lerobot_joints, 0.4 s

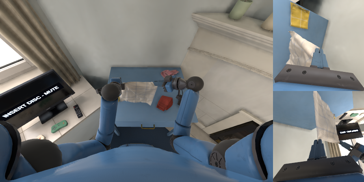R joints 11 9 132 51 -103 -37, 504 -127 477, 47 68 -57, -82 57 1, 2. L joints -23 6 142 -17 -102 -78, 502 110 476, 74 0 -68, 68 0 74, 2. Torso joints 679. Base. Head 0 56. Camera 106 0 987, 55 0 -83, 0 -100 0
{"right_j1.pos": 11.2, "right_j2.pos": 8.5, "right_j3.pos": 131.7, "right_j4.pos": 50.9, "right_j5.pos": -102.9, "right_j6.pos": -36.8, "right_grip.pos": 2, "left_j1.pos": -22.6, "left_j2.pos": 5.8, "left_j3.pos": 141.8, "left_j4.pos": -16.9, "left_j5.pos": -101.7, "left_j6.pos": -77.6, "left_grip.pos": 2, "t1.pos": 678.8, "forward.pos": 0.0, "left.pos": 0.0, "turn_left.pos": 0.0, "pan.pos": 0.0, "tilt.pos": 56.2}

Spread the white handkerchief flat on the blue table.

{"right_j1.pos": 10.9, "right_j2.pos": 9.3, "right_j3.pos": 129.8, "right_j4.pos": 50.5, "right_j5.pos": -102.4, "right_j6.pos": -37.3, "right_grip.pos": 0, "left_j1.pos": -22.0, "left_j2.pos": 6.1, "left_j3.pos": 140.2, "left_j4.pos": -16.3, "left_j5.pos": -100.5, "left_j6.pos": -77.5, "left_grip.pos": 0, "t1.pos": 678.8, "forward.pos": -55.8, "left.pos": -1.7, "turn_left.pos": 0.2, "pan.pos": 0.0, "tilt.pos": 56.3}
